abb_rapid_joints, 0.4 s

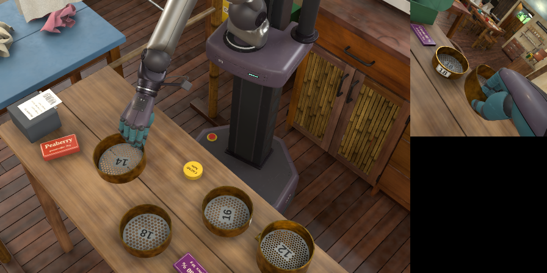R joints 13 27 -3 120 -58 -26 37, 551 -51 140, 23 3 -97, 95 21 23, 0, tips 17 45 123, 16 58 125, 4 52 124, -13 51 122, -28 52 108. Torso joints 721. Camera 1179 531 1212, -54 -32 -78, -53 85 1
MoveAbsJ [13.0,26.9,-3.3,119.8,-58.4,-25.6,37.4], vmax, fine, tool0;
g_MoveTo 0.0;
Set_thumb [16.6,45.3,123.1];
Set_index [15.9,58.0,124.6];
Set_middle [3.7,51.7,124.1];
Set_ring [-12.7,50.7,121.6];
Set_little [-28.3,52.4,108.4];
Set_torso [720.7];

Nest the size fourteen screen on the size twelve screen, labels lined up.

MoveAbsJ [-13.5,28.9,-11.4,110.9,-27.7,-10.4,29.8], vmax, fine, tool0;
Set_thumb [11.6,70.3,110.1];
Set_index [19.9,37.1,115.6];
Set_middle [4.4,44.9,120.6];
Set_ring [-12.7,50.6,121.6];
Set_little [-27.8,51.1,108.0];
